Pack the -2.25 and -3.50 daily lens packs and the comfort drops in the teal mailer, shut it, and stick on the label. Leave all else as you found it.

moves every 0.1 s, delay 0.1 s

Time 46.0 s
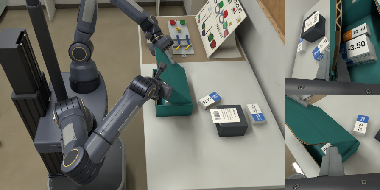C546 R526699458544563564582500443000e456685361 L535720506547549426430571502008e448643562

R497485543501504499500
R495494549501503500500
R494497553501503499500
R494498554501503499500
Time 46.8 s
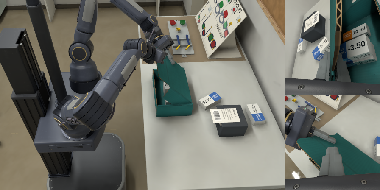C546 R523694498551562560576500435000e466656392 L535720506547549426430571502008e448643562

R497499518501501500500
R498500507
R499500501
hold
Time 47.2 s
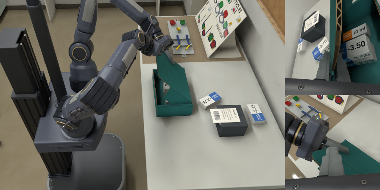C546 R522694505552561559575500434000e468654396 L535720506547549426430571502008e448643562

hold
R492508499
R485516498499499500500 L499500500500500500500
R482521498 L499501500500500499500
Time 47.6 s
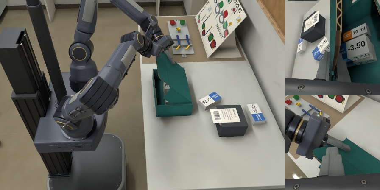C546 R520698505552562559576500434000e466654395 L535720506547549426430571502008e448643562

R482526498e494496501 L498502500500500498500
R487531499e498497503 L498502500500500497500
R493534499e504499506 L498500500500500497500
R498534500e512503507 L498500500500499496500
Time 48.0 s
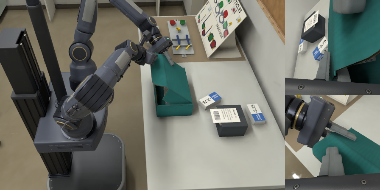C546 R515711504552561560576500435000e465652397 L534722506549547426434575503008e448643562

R504533499e518507506 L497501500500499495500
R509530499e522511505 L496502500500500494500
R510525499 L495502499500501494500
R508522499 L493504499499501491500
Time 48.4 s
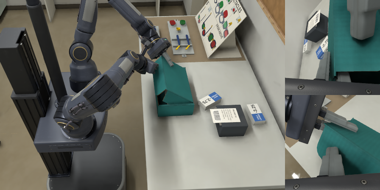C546 R517721505551561560576500435000e472655398 L534724506554543427440580504008e448643564

R505523499 L491507498499501488500
R501524499 L490508498500502485500
R497524498 L489510498500502483500
R496521498 L489510498500502484500
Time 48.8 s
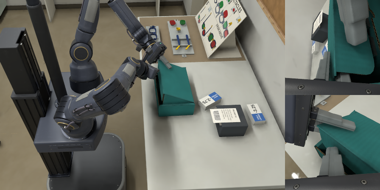C546 R517730505551561561577500436000e478660399 L532728506562531428460592505008e453646566

R496515498 L491508498500502488500
R498508498 L493504498500502493500
L495501499
hold
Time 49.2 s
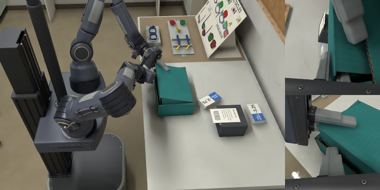C546 R515733504551562560576500435000e481662399 L530731506565524428471596505008e458649567

L496500499499501500500
hold
R503500499 L496499499
R502499499
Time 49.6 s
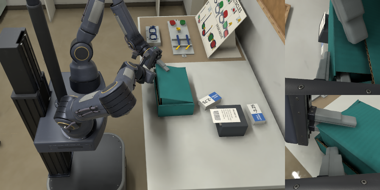C546 R515734504551562560576500435000e481662399 L530731506565523428471596505008e458649567

R497497499
R492494497
R493483492
R497474487e463478490
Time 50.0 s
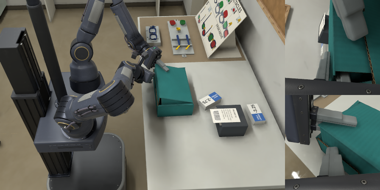C546 R512730503551562559576500435000e476658398 L530731506565523428471596505008e458649567

R504469483500499500500e455477488
R509471481499498500500e461484487
R514483484497493501500e492508479
R518497486495488503500e521532471
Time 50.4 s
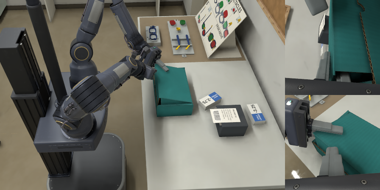C546 R516720496548564560579499438000e463654392 L529731506565523427471596505008e458649567

R520505487494486504500e535546470
R518508489494486504500e534546478 L499499500500500499532
R513511492496490503500
R507514496 L499499500
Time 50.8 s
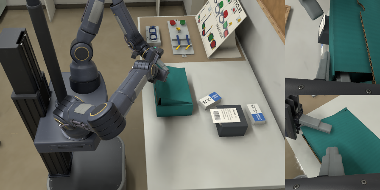C546 R524723491532571563589500454000e476672382 L530731506565523427471596505008e457649567

R503510500
hold
R499501500
hold
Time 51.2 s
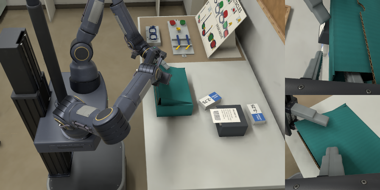C546 R525726491532571563589500454000e477673382 L529731506565523427471596505040e458649567

L500497500
L501495500
L500494507
L499494517
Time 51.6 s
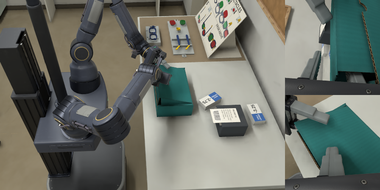C546 R525726491532571563589500454000e477673382 L530729507565523427471596505040e456648567

L498495529500500500500
L498497536
R498504500 L498498535
R496508500500499500500 L498499527
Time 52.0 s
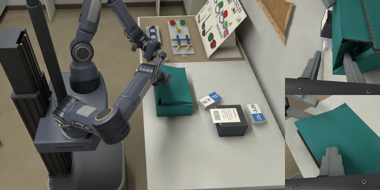C546 R525726490532571563589500454000e477673382 L529728520565523427471596505040e451648570

R495514500 L498499516
R494518499
R494518499
R496515500
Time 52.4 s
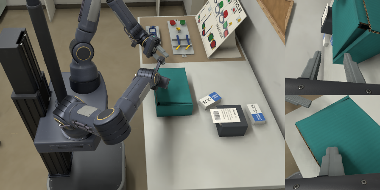C546 R523733490532571563589500455000e478673382 L529728525565523427471596505040e450648570

R498510500
R499505500
R499502500
hold
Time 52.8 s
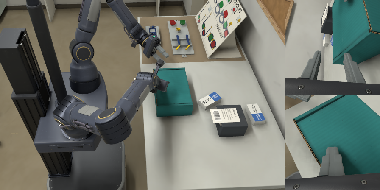C546 R523736490532571563589500455000e478673382 L529728524565523427471596505040e450648570

hold
R497489497 L497488503
R497476493499500499500 L494477505500500501500
R503468486497501496500 L493474503500500506500
R512470479494502493540 L496478500499500511496
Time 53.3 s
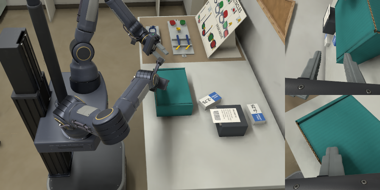C546 R522729488533571562589498455000e473671380 L528722526564524427470595505040e442644568

R521483475490502489540 L500488498499500515500
R527497475488502487540 L504498497499499517500
R530503476487501486540 L506502495499499518500
R529502477486501486540 L506504494499499518500
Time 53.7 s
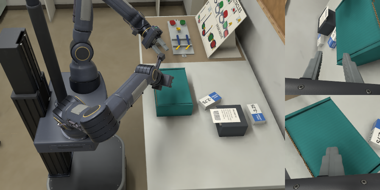C546 R532724478546573550586477454006e468666381 L529718525558538427448586503036e438642566

R527500478486501486531 L506504494499499518500
R526499479486500487500 L507505495500499518500
R525499478485499488500e503497506 L507506494500499518500
R525500477484499488500e505498505 L507506492499498518500
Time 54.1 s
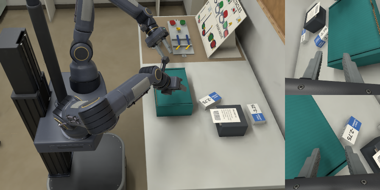C546 R545725468561571535579451462044e468663384 L532720522546551428427569502036e443643565

R524503475484499489500e505499504 L507505492499498518500
R524505474484499489500e505501504 L507505492500498519500
R523508472484498489500e505503502 L506505493500497518500
R522510471484498490500e506505500 L505504493500497518500
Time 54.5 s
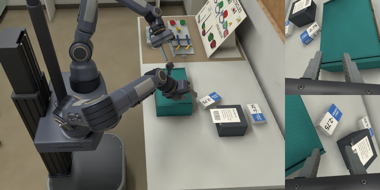C546 R557727456573566518568430481044e470663386 L536723519531563429410543499036e451644562

R522512470484498490500e509508498 L504503493500497518500
R522514472484498491500e511512497 L504503494500498518500
R521514479487498493500 L504503494500498518500
R519513488491499495500 L504503495500498517500
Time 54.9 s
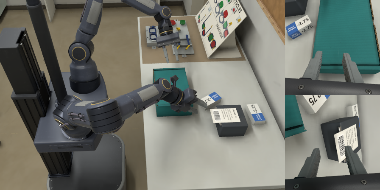C546 R566732445580560507560420498044e474667385 L538725516517569430402520496036e460647558

R510507496 L503502495499498514500
R503502498499500499500 L502501496499499511500
R499499500
L499500499500500502500
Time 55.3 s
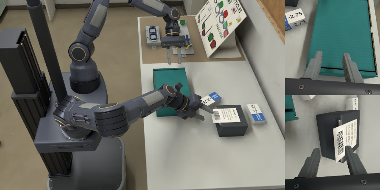C546 R570735443582557504557418503044e477670385 L539726514505571429400501494036e466649556

hold
hold
R506499501
R512499501500501500500
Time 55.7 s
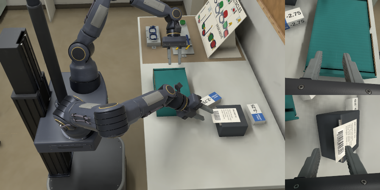C546 R570735443582557504557418503044e477670385 L539726514504571429400500494036e466649555

R516500501
R515500501500500500460 L499499501
R511499501501500500460
R505498501501500500460
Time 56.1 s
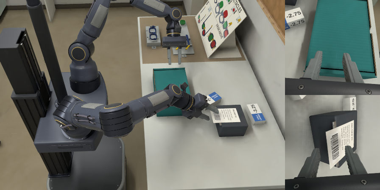C546 R578736443582558504558418502036e481672387 L539726514504571429400500494036e466649556

R501499500500500499464 L499499500
hold
hold
hold
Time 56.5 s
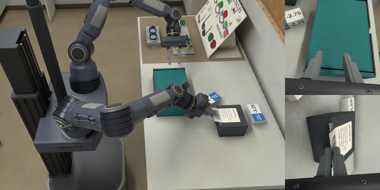C546 R578734443583556504556417503001e481672387 L539725514504571429400500494036e466649556

hold
hold
R501502500
R502496500
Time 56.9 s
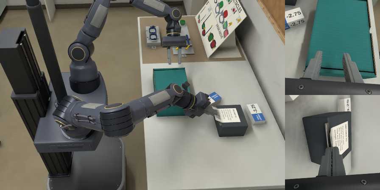C546 R578733443583555504555417503000e481672387 L539726514504571429400500494036e467649556

R503487500
R503477500e495491503
R498469500e491488502
R495466500e488485503
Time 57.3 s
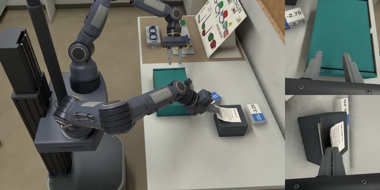C546 R579727443582557504557418502000e478668388 L539726514504571429400500494036e466649556

R493468503e489486504
R490474509500500501500
R480483521
R469491534
